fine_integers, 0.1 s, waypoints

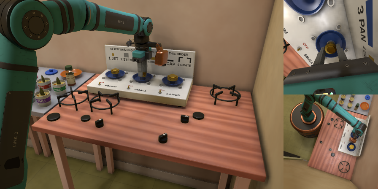R 832 83 88, 0 0 -100, 98 19 0, 35. Camera 45 -569 522, 67 56 -48, 63 -77 -2
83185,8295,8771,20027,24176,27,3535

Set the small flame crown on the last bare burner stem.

83184,8295,8571,20168,24115,-65,6635
